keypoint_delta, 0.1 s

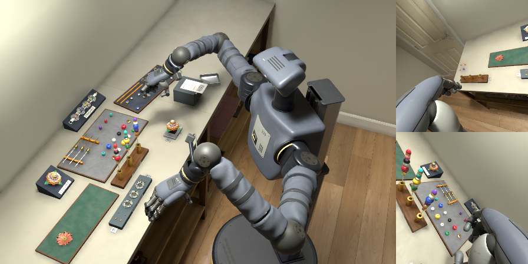R -166 1193 1451, -4 100 0, -100 -4 -9, 24, tips 17 20 106, 17 74 108, 6 44 74, -10 40 66, -21 39 59. L -73 1046 782, 0 100 0, 96 0 28, 96, tips 15 12 123, 21 -106 124, 4 -106 125, -13 -107 122, -28 -104 102. Base. Camera 1420, 1 69 72, 100 -1 0

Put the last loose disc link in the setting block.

R498506554496500501506500499t500500501i500499500m500500500r500500499l500500500 L500500500500500500500500500 B500500500
